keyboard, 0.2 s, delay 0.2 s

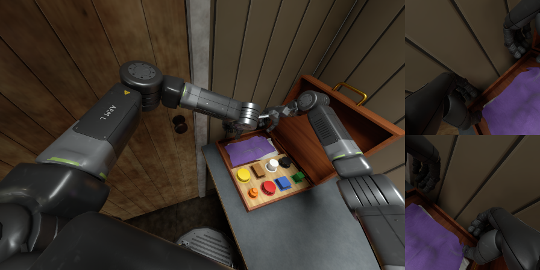R 298 491 481, -8 99 -6, -47 2 88, 28, tips 15 25 125, 21 69 126, 4 68 125, -12 68 121, -28 71 109. L 146 487 432, 5 100 -1, 12 -2 -99, 29, tips 15 -25 124, 21 -68 126, 4 -69 125, -12 -69 122, -27 -71 110. Base. Head 18 48. Camera 1430, 0 75 66, 100 1 0

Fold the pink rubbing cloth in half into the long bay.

R> d3 r6 s13 i1 e1 l1 z3 thumb 0 -2 0 index 0 3 0 middle 0 2 0 ring 0 3 0 little 0 2 0 L> a2 r5 s12 e1 j1 z3 thumb 0 2 0 index 1 -1 1 middle 0 -2 0 ring 1 -3 0 little 1 -3 0
